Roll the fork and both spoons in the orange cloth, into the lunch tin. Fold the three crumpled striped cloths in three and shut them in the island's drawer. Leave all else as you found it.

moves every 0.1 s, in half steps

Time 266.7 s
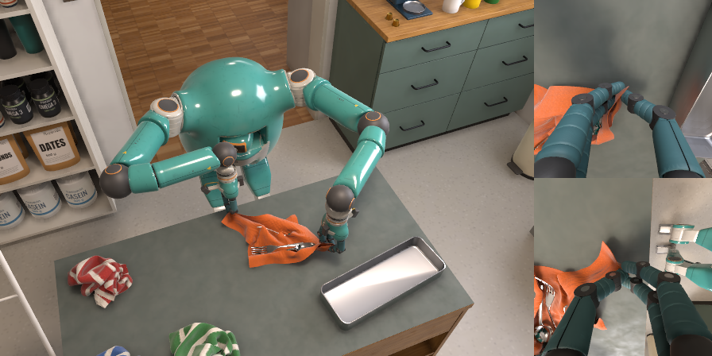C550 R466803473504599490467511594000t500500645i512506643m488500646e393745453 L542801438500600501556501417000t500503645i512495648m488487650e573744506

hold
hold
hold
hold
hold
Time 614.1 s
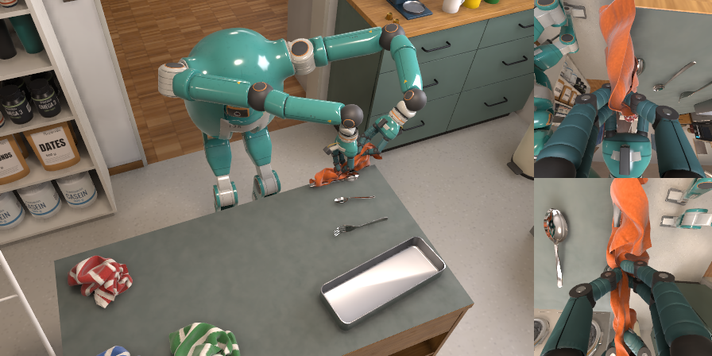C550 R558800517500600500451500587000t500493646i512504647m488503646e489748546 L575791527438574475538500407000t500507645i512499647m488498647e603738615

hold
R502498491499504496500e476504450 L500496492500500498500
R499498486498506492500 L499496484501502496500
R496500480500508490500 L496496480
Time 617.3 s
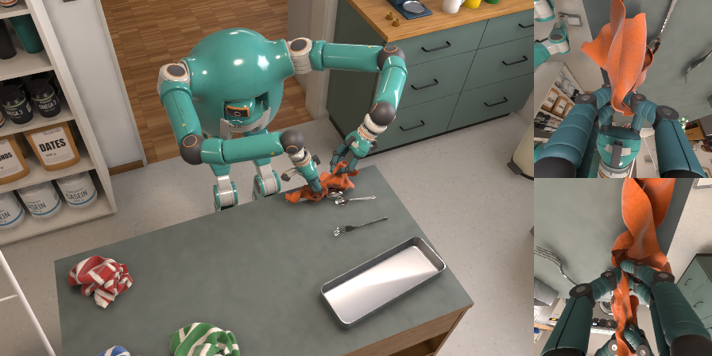C550 R535797492540592500467514593000t500493646i512504647m488503646e439760498 L549784499450585482534500406000t500507644i512499647m488498647e597739582

hold
hold
L500500500
hold
L500502500
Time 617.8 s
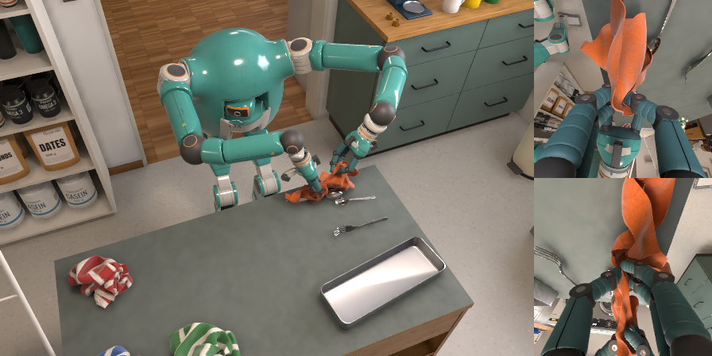C550 R535798492539592500467514593000t500493646i512504647m488503646e439760498 L549784499450585482534500406000t500507644i512499647m488498647e597739582

L500504500
hold
hold
hold
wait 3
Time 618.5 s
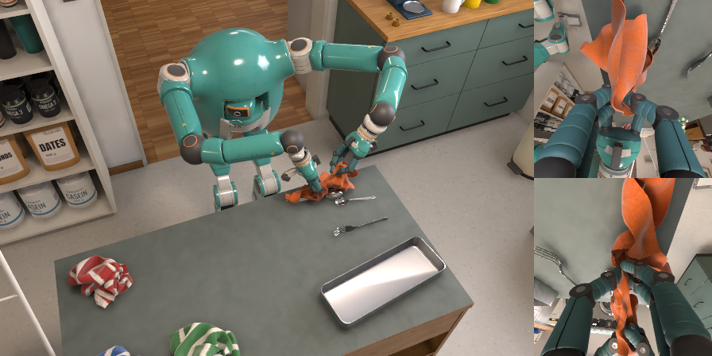C550 R535798492539592500467514593000t500493646i512504647m488503646e439760498 L549784499450585482534500406000t500507644i512499647m488498647e597739582

R480500490 L480498490
R459500479 L460496481e484490469
R450500473500500502500 L448496475
R452500475 L450496475
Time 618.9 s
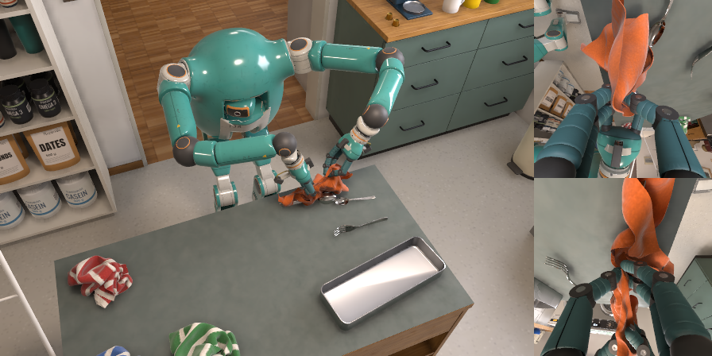C550 R528798488539592500467514593000t500493646i512504647m488503646e433760496 L542784496450585482534500406000t500507644i512499647m488498647e595738578

R455502476 L455498476
R455502476498500502500 L455496476
R454502474e462492493 L454496474
R456500472500500502500 L456498474
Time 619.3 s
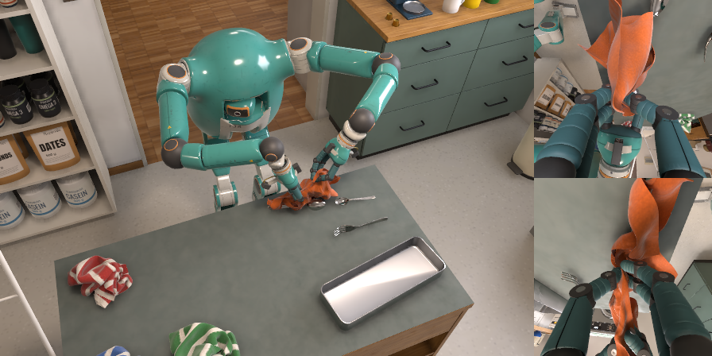C550 R518798483538593499467514593000t500493646i512504647m488503646e424760495 L532783490450585482534500406000t500507644i512499647m488498647e590738570

R456500472500500502500 L456500474
R456500472500500502500 L456500472
R457500470498500502500 L455498470498502498500
R457500468 L457498470
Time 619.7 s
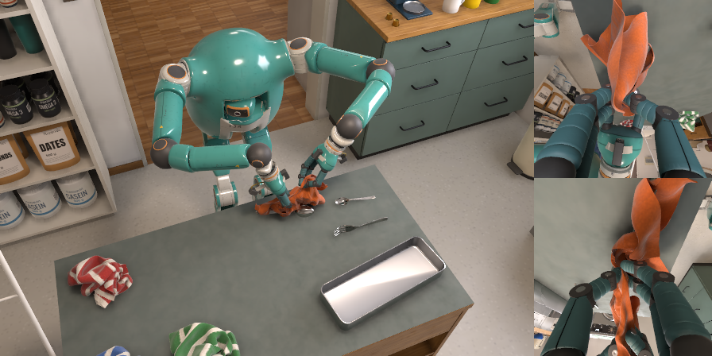C550 R509798476536593499467514593000t500493646i512504647m488503646e417760494 L522783484450585482533499406000t500507644i512499647m488498647e584738562

R459500467 L457498470498500498500
R459500467500500502500 L459498467
R459502465 L459498465496500499500
R461502465 L461500465
